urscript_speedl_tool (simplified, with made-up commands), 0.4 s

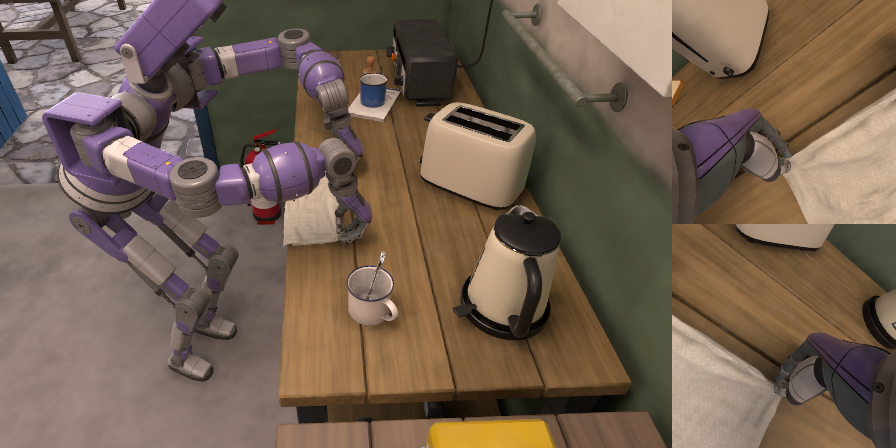R 3 801 889, -42 91 -1, 91 42 3, 0, tips 17 42 123, 22 56 126, 4 52 124, -13 50 122. L -6 802 1147, -42 91 -1, -91 -42 -2, 0, tips 13 -43 122, 22 -52 124, 7 -45 63, -10 -43 55. Camera 1691, -1 66 75, 100 2 0

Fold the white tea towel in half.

right: speedl(in_tool([-0.001, 0.070, -0.020, 0.00, 0.00, 0.00]), a=5)
right: rq_move(255)
right: set_thumb([0.000, 0.000, 0.000])
right: set_index([0.000, 0.000, 0.000])
right: set_middle([0.000, 0.000, 0.000])
right: set_ring([0.000, 0.000, 0.000])
left: speedl(in_tool([0.000, -0.070, -0.020, 0.00, 0.00, 0.00]), a=5)
left: rq_move(255)
left: set_thumb([0.000, 0.000, 0.000])
left: set_index([0.000, 0.000, 0.000])
left: set_middle([0.000, 0.000, 0.000])
left: set_ring([0.000, 0.000, 0.000])
